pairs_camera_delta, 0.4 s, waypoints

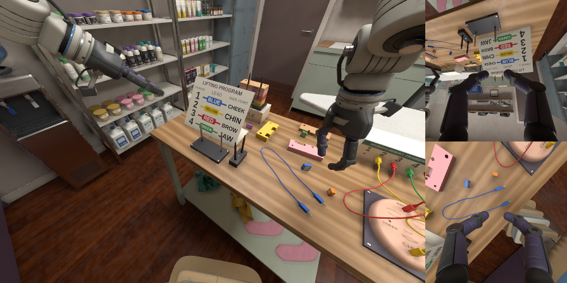R 288 41 363, 16 76 63, -1 64 -77, 27, tips 0 -22 146, 0 21 147. L -156 -144 396, 56 19 81, -63 -54 56, 27, tips 0 22 146, 0 -21 147. Base. Camera 461, 0 -73 -69

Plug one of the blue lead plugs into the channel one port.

R: position x=-4 y=+36 z=+4 rotation rx=-6.6 ry=+24.6 rz=+13.2 grip=+1 thumb thumb_x=+0 thumb_y=+0 thumb_z=+0 index index_x=+0 index_y=+0 index_z=+0 | L: position x=+0 y=+0 z=+0 rotation rx=-0.1 ry=+0.0 rz=+0.0 grip=+1 index index_x=+0 index_y=-1 index_z=+0
